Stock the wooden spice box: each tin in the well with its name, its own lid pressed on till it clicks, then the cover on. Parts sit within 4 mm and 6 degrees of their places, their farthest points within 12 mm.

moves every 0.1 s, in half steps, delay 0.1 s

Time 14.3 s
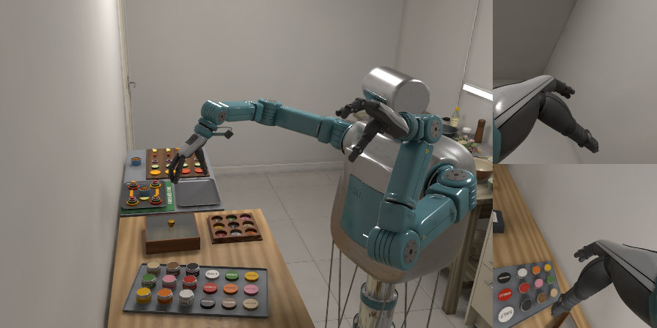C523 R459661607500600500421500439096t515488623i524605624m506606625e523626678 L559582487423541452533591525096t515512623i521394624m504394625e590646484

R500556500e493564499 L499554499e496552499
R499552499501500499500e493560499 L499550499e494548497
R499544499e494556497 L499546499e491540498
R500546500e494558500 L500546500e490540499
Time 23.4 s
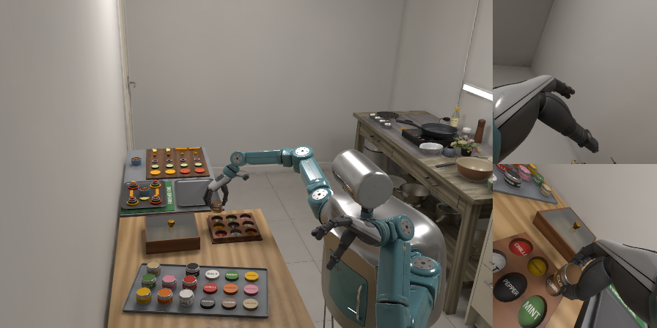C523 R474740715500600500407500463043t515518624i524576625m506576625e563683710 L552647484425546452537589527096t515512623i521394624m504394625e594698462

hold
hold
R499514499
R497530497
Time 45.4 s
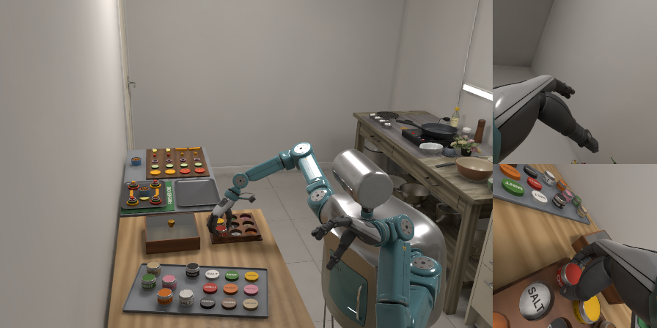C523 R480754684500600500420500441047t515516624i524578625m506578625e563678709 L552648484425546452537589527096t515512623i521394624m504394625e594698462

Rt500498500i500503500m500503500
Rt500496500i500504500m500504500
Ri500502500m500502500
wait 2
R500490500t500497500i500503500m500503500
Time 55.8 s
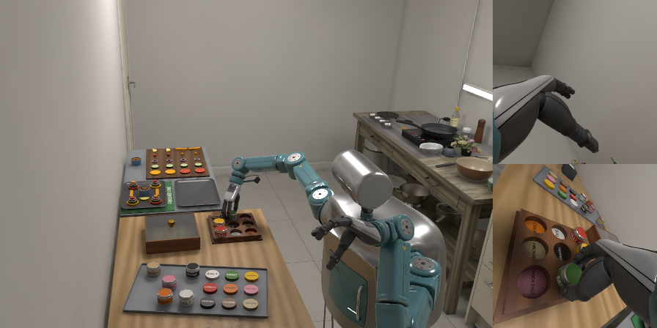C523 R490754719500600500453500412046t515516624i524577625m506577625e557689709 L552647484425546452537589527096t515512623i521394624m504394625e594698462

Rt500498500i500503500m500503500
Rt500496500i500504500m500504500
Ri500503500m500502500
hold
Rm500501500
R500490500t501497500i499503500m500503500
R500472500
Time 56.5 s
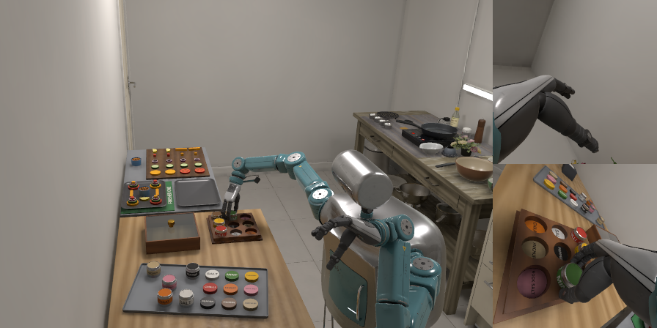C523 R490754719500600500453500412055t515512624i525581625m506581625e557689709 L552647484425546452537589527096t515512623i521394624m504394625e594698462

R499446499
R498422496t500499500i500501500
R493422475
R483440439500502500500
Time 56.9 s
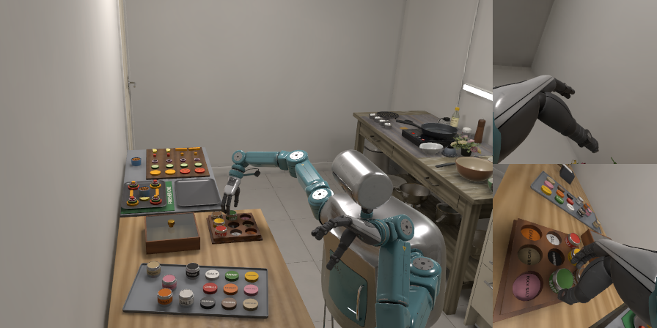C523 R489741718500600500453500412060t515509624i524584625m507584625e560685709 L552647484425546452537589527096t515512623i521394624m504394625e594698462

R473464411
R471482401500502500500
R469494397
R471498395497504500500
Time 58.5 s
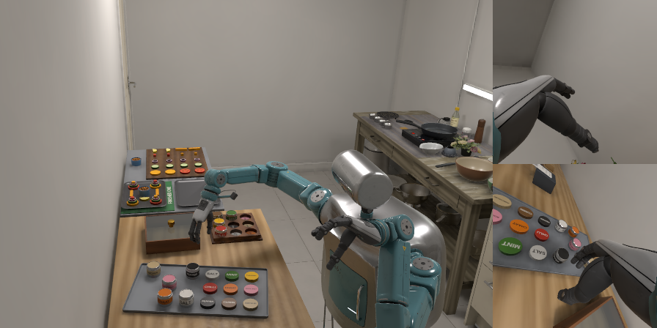C523 R465735636500600501447501415060t515509624i524584625m507584625e533697699 L552647484425546452537589527096t515512623i521394624m504394625e594698462

R474522412499502501500
R481534434500502500500
R488540460500502500500
R493536481e494506492
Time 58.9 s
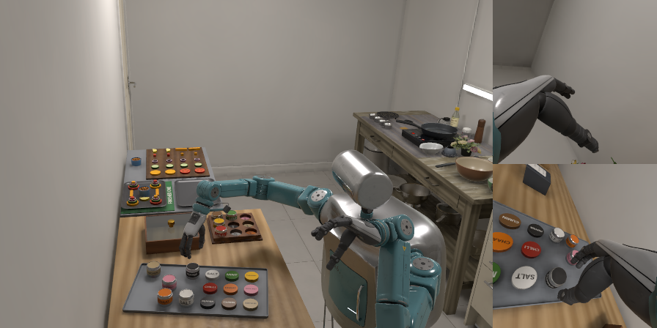C523 R460740617501600500445501416060t515509624i524584625m507584625e521708686 L552648484425546452537589527096t515512623i521394624m504394625e594698462

R498526493
hold
hold
hold
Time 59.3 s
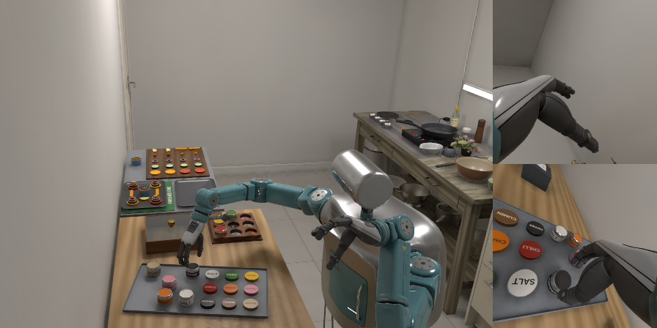C523 R459745615500600500445500416060t515509624i524584625m507584625e521708686 L552647484425546452537589527096t515512623i521394624m504394625e594698462

R500514500t500501500
R501528501t500506500i500498500m500498500
R501538501t500502500m500499500
R500540500i500499500
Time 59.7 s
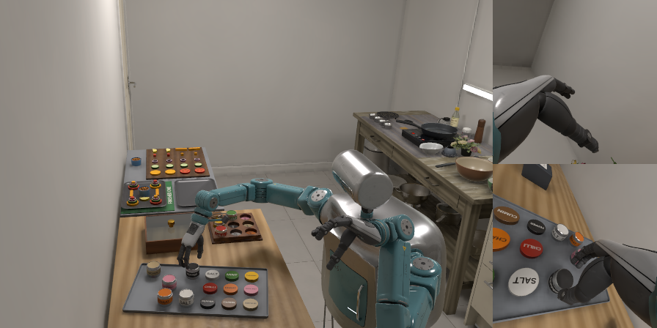C523 R459747615500600500445500416059t515510624i524584625m507584625e521708687 L552648484425546452537589527096t515512623i521394624m504394625e594698462

R500534500
R500524500
R499514501t500499500
hold
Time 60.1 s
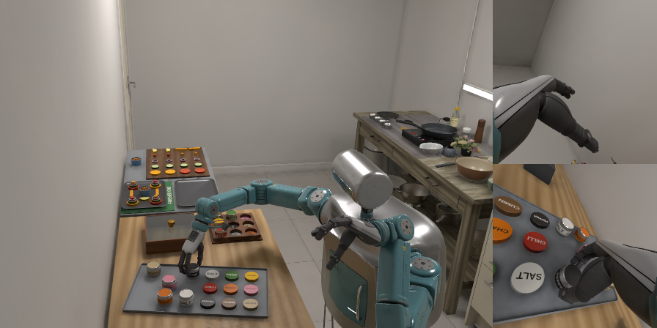C523 R459754616500600500445500416056t515512624i524583625m506583625e522710687 L552648484425546452537589527096t515512623i521394624m504394625e594698462

hold
Rt500503500i500497500m500497500
Rt500509500i500491500m500492500
Rt500512500i500488500m500488500
Rt500503500i500496500m500495500
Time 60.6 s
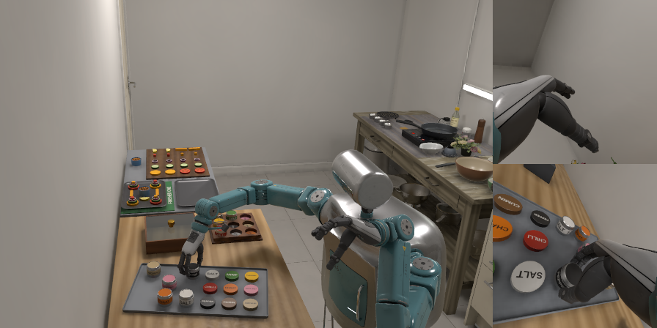C523 R459755616500600500445500416051t515514624i524580625m506580625e522710687 L552647484425546452537589527096t515512623i521394624m504394625e594698462

Rt500504500m500501500
Rt501513498i499497499m500498499
Rt502520496i499493499m500494498
Ri499492499
R500496500t501519496i499488498m500489497
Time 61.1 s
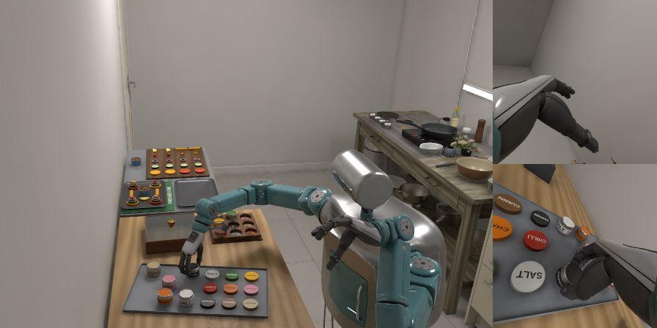C523 R459755616500600500445500416044t515518624i524577625m507577625e522710687 L552647484425546452537589527096t515512623i521394624m504394625e594698462

R503482503i499487498
R505462510
R511446529
R518440552500498500500
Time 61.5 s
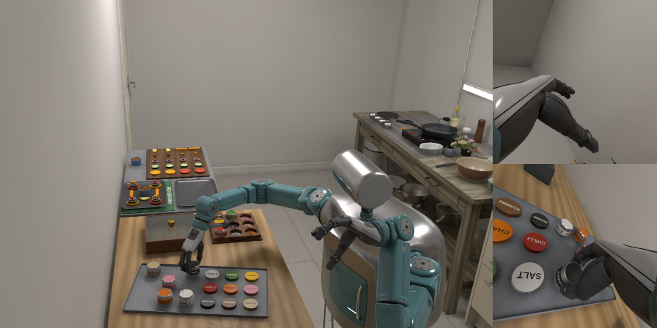C523 R460750617500600500445500416043t516519624i524577625m507576625e523708689 L552648484425546452537589527096t515512623i521394624m504394625e594698462

R528448574
R534462588500498500500
R537478596500496500500
R536486597
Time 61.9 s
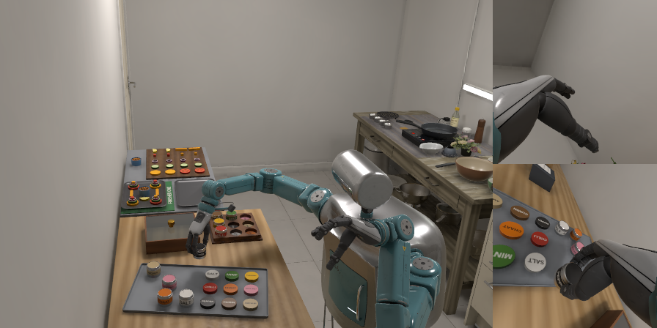C523 R466740633499600500446500416043t515518624i524576625m507576625e535696700 L552647484425546452537589527096t515512623i521394624m504394625e594698462

R536492597
R537496599500498497500
R537500599500496500500
R537500599500496500500
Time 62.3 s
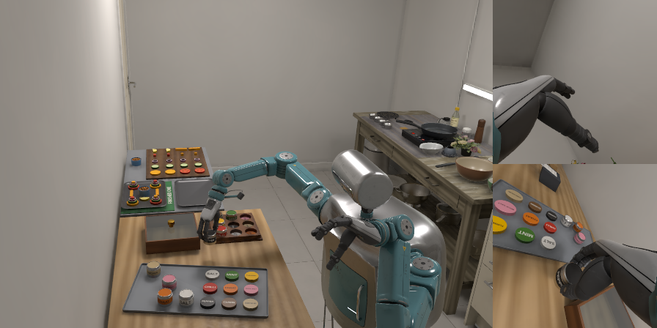C523 R473739651500600500448500415043t515518624i524576625m507576625e547686705 L552647484425546452537589527096t515512623i521394624m504394625e594698462

R537500599
R537500599501496499500
R537500599
R539502597
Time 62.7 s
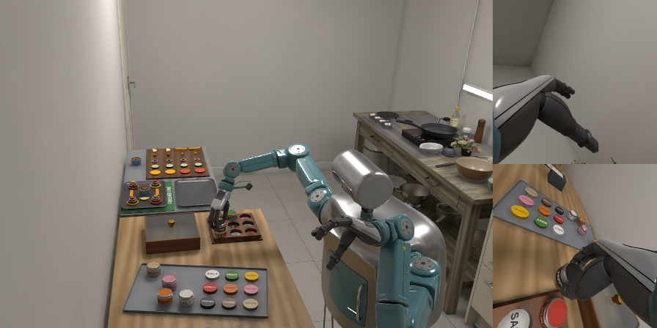C523 R481739672499600500450499414043t515518624i524576625m507576625e559679708 L552648484425546452537589527096t515512623i521394624m504394625e594698462

R537502596500498500500
R536502592500496500500
R529502581501496499500
R524504565
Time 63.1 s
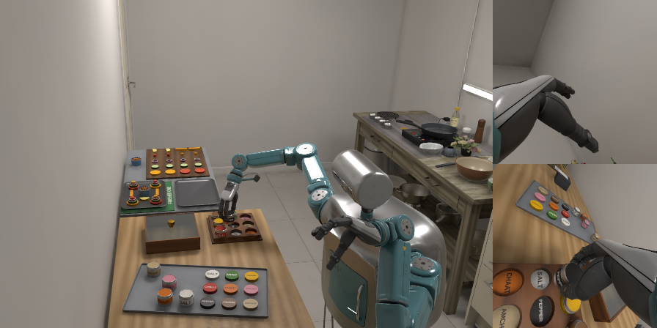C523 R489739693499600499451499413043t515518624i524576625m507576625e567679709 L552647484425546452537589527096t515512623i521394624m504394625e594698462

R516508545
R510510525
hold
R500502503
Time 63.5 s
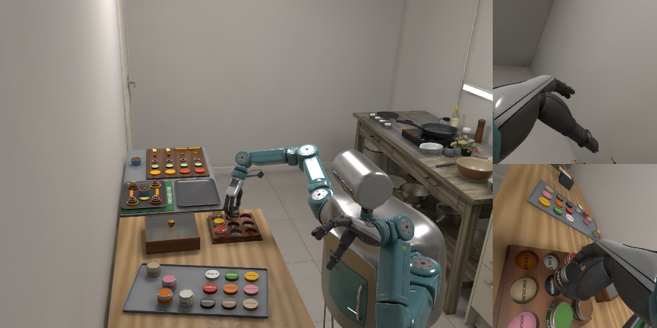C523 R493741703500600500452500412043t515518624i524576625m507576625e569680710 L552647484425546452537589527096t515512623i521394624m504394625e594698462

R500500500
hold
R500502500
R500516500
R500530500
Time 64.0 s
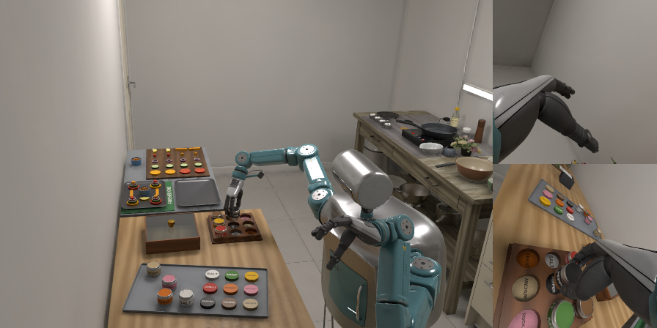C523 R493741703500600500452500412043t515518624i524576625m507576625e569680710 L552647484425546452537589527096t515512623i521394624m504394625e594698462

R500538500500498500500
R500538500
R500534500
R500528500
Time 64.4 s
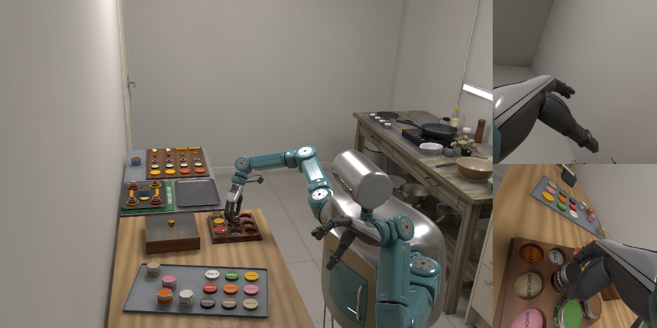C523 R493749703500600500453500412043t515518624i524576625m507576625e567683710 L552647484425546452537589527096t515512623i521394624m504394625e594698462

R500524500
R500520500
hold
R500502500
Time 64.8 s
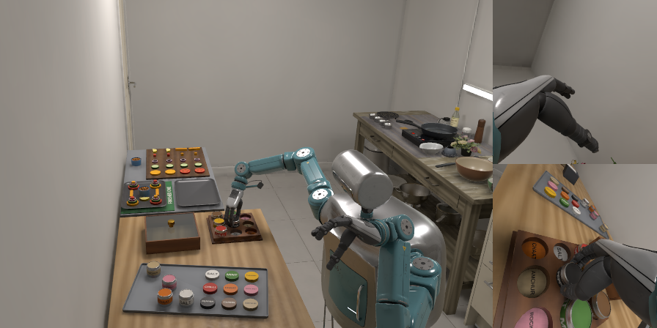C523 R493754703500600500453500412043t515518624i524576625m507576625e566684710 L552647484425546452537589527096t515512623i521394624m504394625e594698462

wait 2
Rt501510498i499494499m500495499
Rt500501500i500499500m500499500
Rt500499500i500501500m500501500
Rt500499500i500502500m500502500
Rt500499500i500503500m500503500
Rt500498500i500503500m500503500
Rt500495500i500504500m500504500
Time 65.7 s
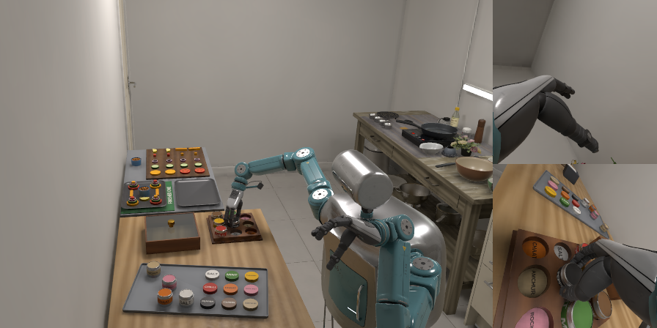C523 R493754703500600500453500412048t515515624i524579625m507579625e566684710 L552647484425546452537589527096t515512623i521394624m504394625e594698462

Rt500496500i500502500
hold
hold
R500490500t500498500i499503500m500502500
R500472500
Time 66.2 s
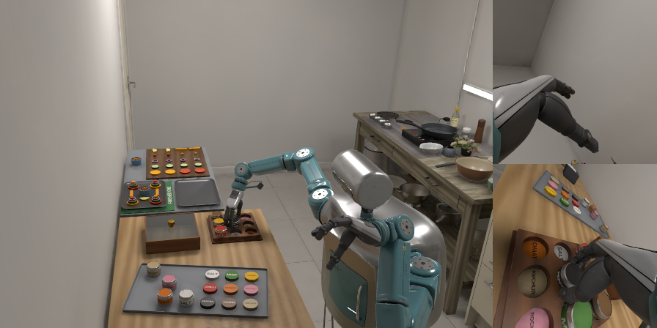C523 R493754703500600500453500412055t515512624i524582625m507582625e566684710 L552647484425546452537589527096t515512623i521394624m504394625e594698462

R500446497t500498500
R498422496i500501500
R493422475
R484440437
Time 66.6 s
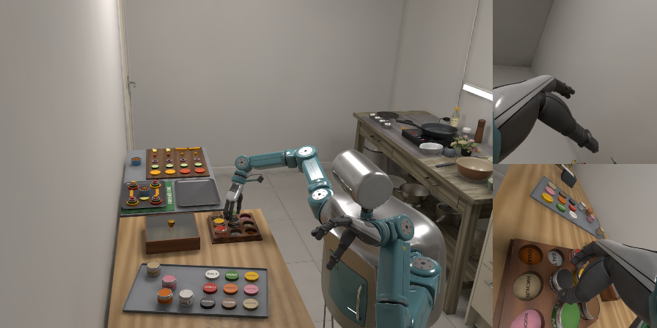C523 R493744703500600500453500412059t515510624i523584625m507584625e568681710 L552647484425546452537589527096t515512623i521394624m504394625e594698462

R476464411
R472484399
R472496397
R472498394
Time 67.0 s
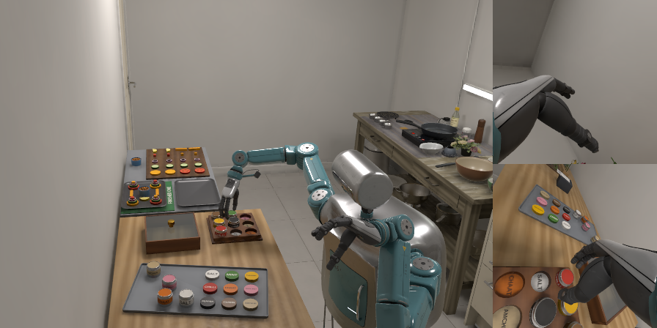C523 R488735687500600501453501412060t515510624i524584625m507584625e567678709 L552648484425546452537589527096t515512623i521394624m504394625e594698462

R472500394
R472500394
R472500397
R472500397
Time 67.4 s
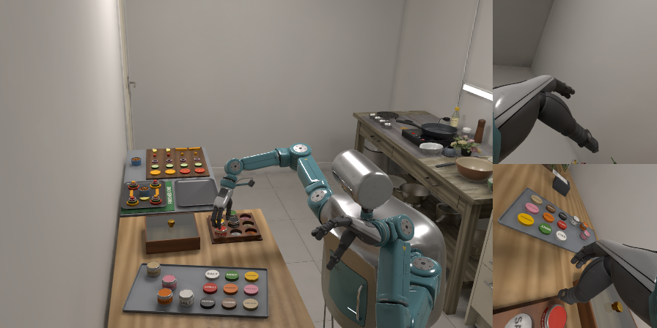C523 R482735664500600501453501412060t515510624i524584625m507584625e558679708 L552647484425546452537589527096t515512623i521394624m504394625e594698462

R474500395
R472500394
R471500395
R472500397
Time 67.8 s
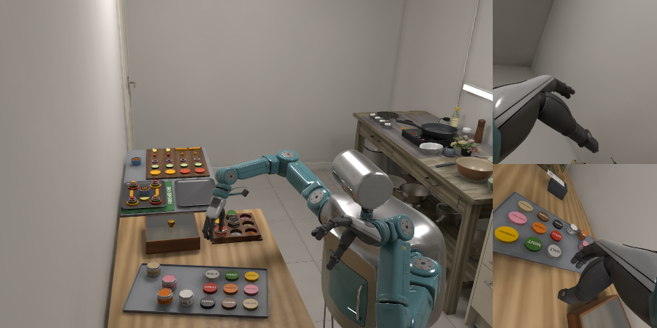C523 R477735642500600501453501412060t515510624i524584625m507584625e544687704 L552647484425546452537589527096t515512623i521394624m504394625e594698462

R472500397
R472500394
R472500394
R472500394
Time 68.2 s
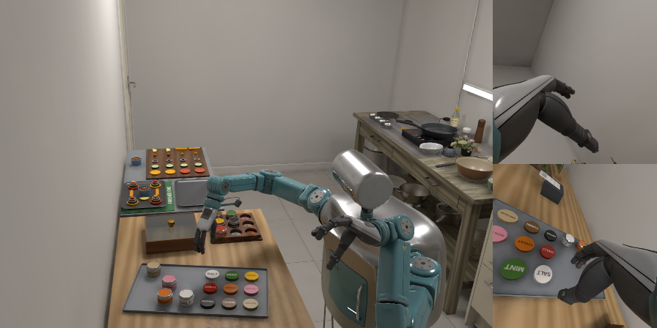C523 R470735617500600500453500412060t515510624i524584625m507584625e522708688 L552647484425546452537589527096t515512623i521394624m504394625e594698462

R474500395
R474500395
R472504397
R472512399
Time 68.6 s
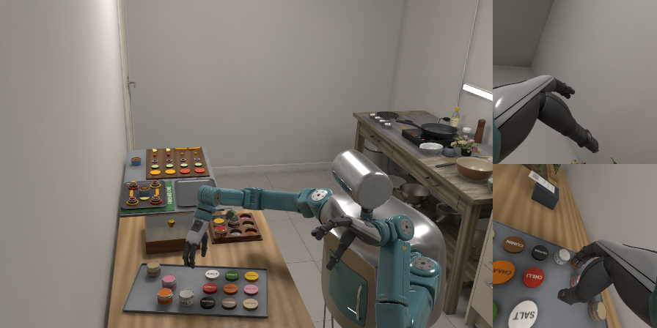C523 R464735595500600500453500412060t515510624i524584625m507584625e510714668 L552647484425546452537589527096t515512623i521394624m504394625e594698462

R477524412
R483536433
R489540458
R495536479
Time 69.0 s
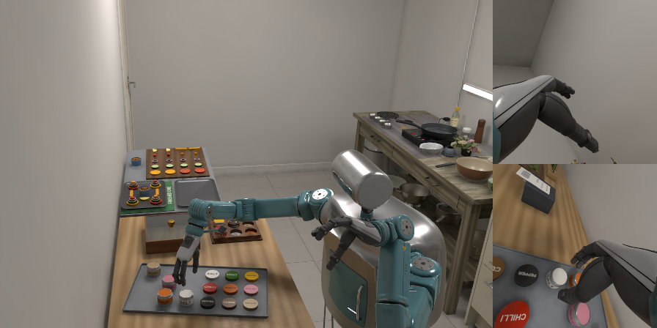C523 R459739579501600500453501412060t515510624i524584625m507584625e506716657 L552648484425546452537589527096t515512623i521394624m504394625e594698462

R498524493
R500512500
hold
hold
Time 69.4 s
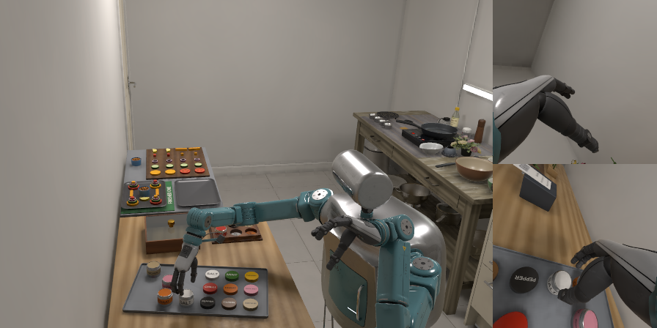C523 R459745576500600500453500412060t515510624i524584625m507584625e506719655 L552647484425546452537589527096t515512623i521394624m504394625e594698462

hold
R499512501t500503500i500499500m500499500
R499528501t500507500i500497500m499497500e505504507
R499540501t500501500i500499500m500499500
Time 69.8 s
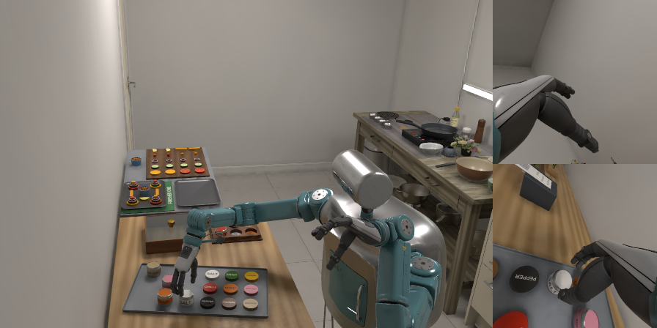C523 R459746576500600500453500412058t515511624i524584625m507583625e506719655 L552648484425546452537589527096t515512623i521394624m504394625e594698462

R499540501
R500534500m500501500
R500524500
R500512500
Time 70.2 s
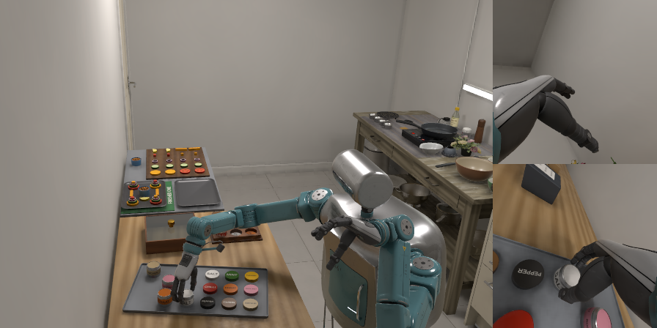C523 R458754576500600500453500412057t515511624i524583625m507583625e508721656 L552648484425546452537589527096t515512623i521394624m504394625e594698462

hold
R500502500
Rt500503500i500497500m500497500
Rt500509500i500492500m500492500
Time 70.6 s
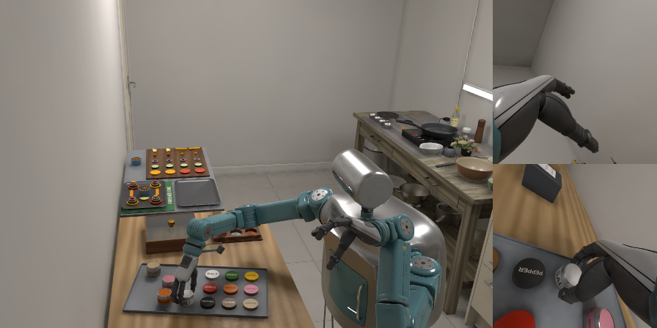C523 R458755577500600500453500412057t515511624i524583625m506583625e508722656 L552647484425546452537589527096t515512623i521394624m504394625e594698462

Rt500512500i500488500m500488500
Rt500503500i500495500m500495500
Rt500505499m500499499
Rt501514498i499497499m500497498
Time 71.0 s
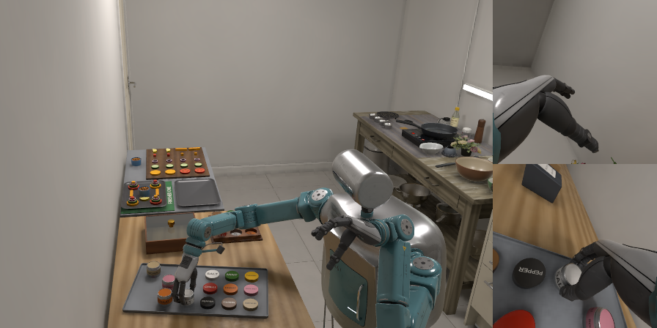C523 R458755577500600500453500412046t515516625i524576626m506576625e508722656 L552647484425546452537589527096t515512623i521394624m504394625e594698462

Rt502521496i499493499m500493498
Rt502519496
R501496501t501519496i499489498m500489498
R503480506i499488498
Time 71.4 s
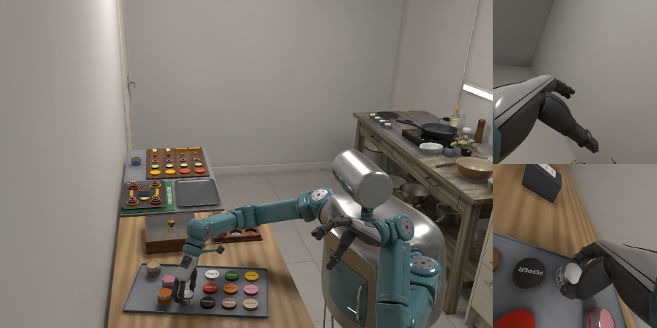C523 R459755577500600500453500412043t515519624i524577626m506577625e508722656 L552647484425546452537589527096t515512623i521394624m504394625e594698462

R504460514
R513446539
R523444567
R531456590
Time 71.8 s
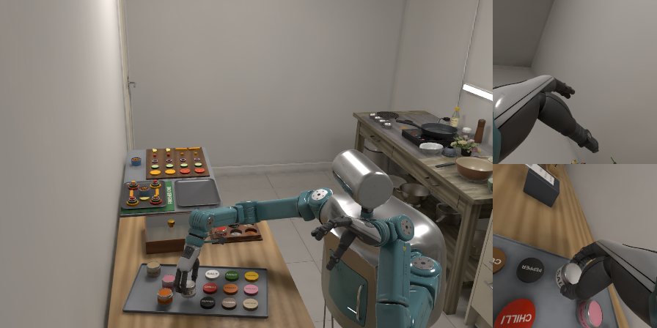C523 R461747582500600500453500412043t515519624i524576625m507576625e508719660 L552648484425546452537589527096t515512623i521394624m504394625e594698462

R533472600
R535484604
R535492607
R536496609
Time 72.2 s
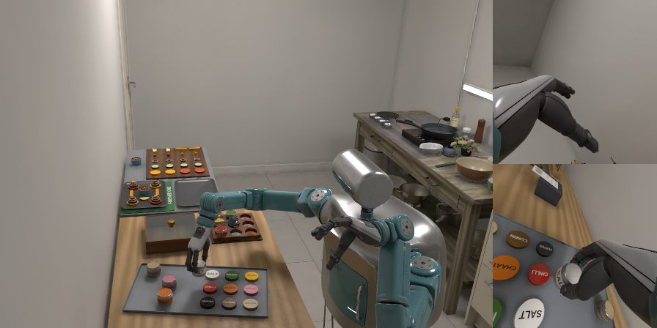C523 R468741603499600500453500412043t515519624i524576625m507576625e516714679 L552648484425546452537589527096t515512623i521394624m504394625e594698462

R536500609
R536500606
R536500606
R535498607e589390548
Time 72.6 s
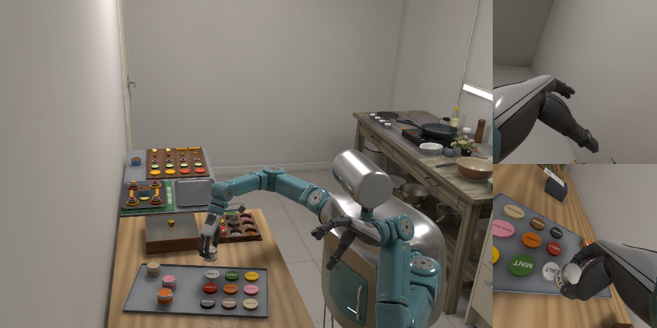C523 R476741626500600500453500412043t515519624i524576625m507576625e532700698 L552647484425546452537589527096t515512623i521394624m504394625e594698462

R535498610
R535498610
R536500609
R536500606
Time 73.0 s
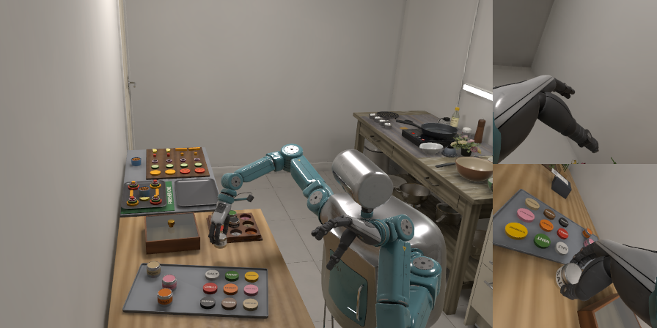C523 R483741649500600500453500412043t515519624i524576625m507576625e551679706 L552647484425546452537589527096t515512623i521394624m504394625e594698462

R535500607
R536500606
R535500602
R531500590
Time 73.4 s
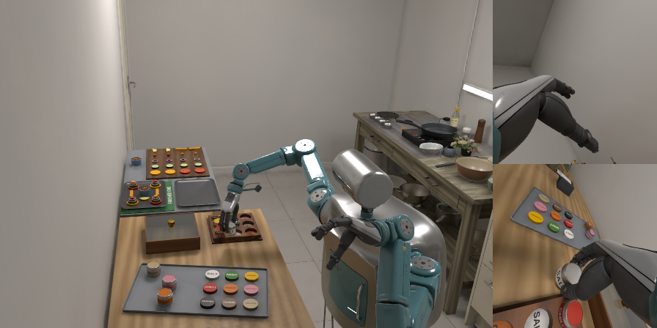C523 R492741674500600500453499412043t515519624i524576625m507576625e568675708 L552647484425546452537589527096t515512623i521394624m504394625e594698462

R525500577
R517500556
R510500536
R505500518
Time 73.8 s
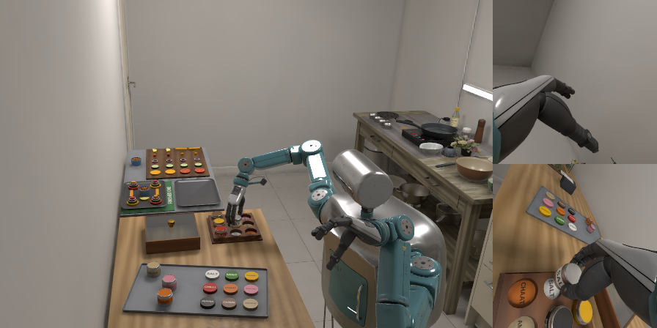C523 R496741686500600500453500412043t515519624i524576625m507576625e572675709 L552647484425546452537589527096t515512623i521394624m504394625e594698462

hold
hold
hold
R500516500500502500500
R500532500
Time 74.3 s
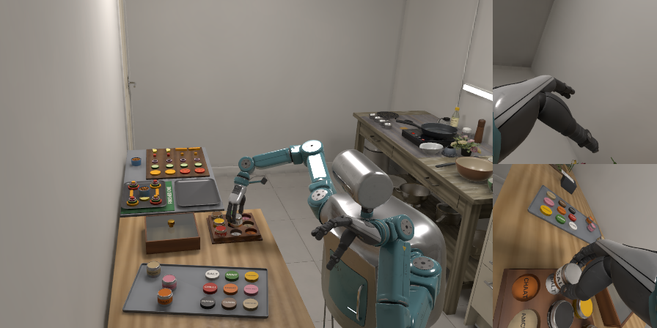C523 R496741687500600500453500412043t515519624i524576625m507576625e573676709 L552647484425546452537589527096t515512623i521394624m504394625e594698462

R500540500
R500540500
R500534500
R500528500
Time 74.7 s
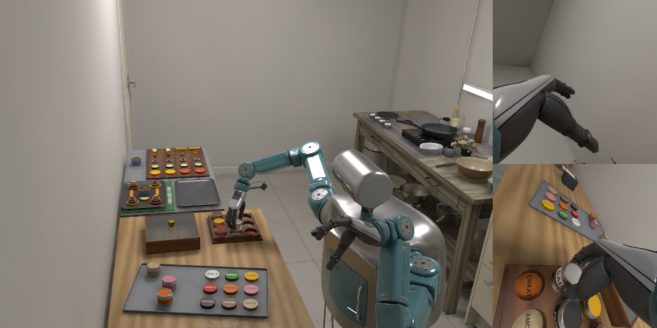C523 R496748688500600500452500412043t515519624i524576625m507576625e572678710 L552647484425546452537589527096t515512623i521394624m504394625e594698462

R500524500
R500520500
R500512500
hold
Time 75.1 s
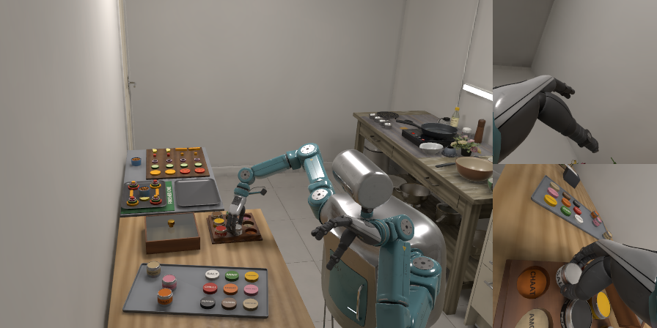C523 R496754688500600500452500412043t515519624i524576625m507576625e570680710 L552647484425546452537589527096t515512623i521394624m504394625e594698462

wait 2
Rt501510499i499495500m500495499
Rt500501500i500500501m500499500
Rt500499500i500501500m500501500
Rt500499500i500502500m500502500
Rt500498500i500502499m500502500
Rt500498500i500503500m500503500
Rt500495500i500504500m500504500
Rt500496500i500503500m500503500
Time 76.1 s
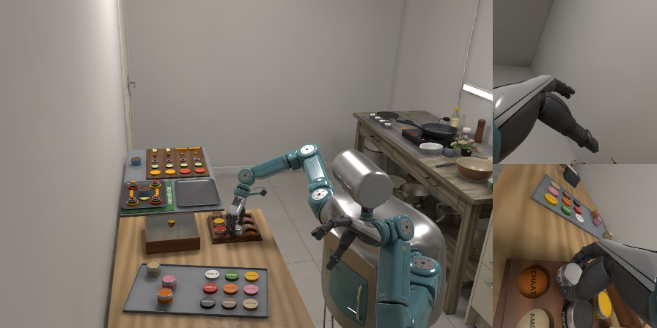C523 R496754688500600500452500412050t515515624i524580626m507580625e570680710 L552648484425546452537589527096t515512623i521394624m504394625e594698462

hold
Rt500499500
R500490500t500497500i500502500m500503500
R500472500
R499446499t500498500
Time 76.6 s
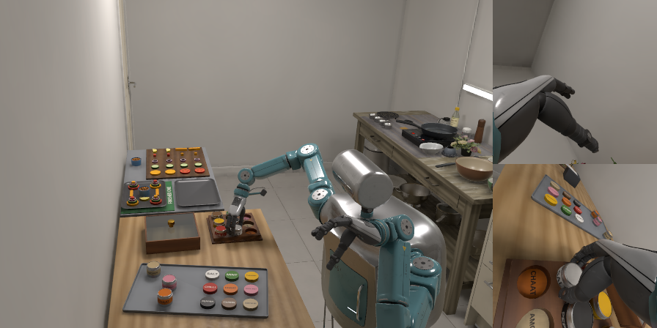C523 R496753687500600500452500412057t515511624i524583626m507583625e571679710 L552647484425546452537589527096t515512623i521394624m504394625e594698462

R500422497
R488422478
R469440448
R452464422500502500500e456486492
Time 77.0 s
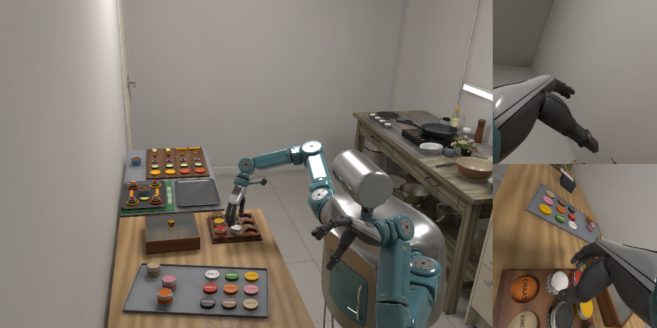C523 R495740686500600500452500412060t515509624i524584626m507584625e573676709 L552647484425546452537589527096t515512623i521394624m504394625e594698462

R446482411
R446494408500502500500
R445500409499502501500
R443500408499504501500
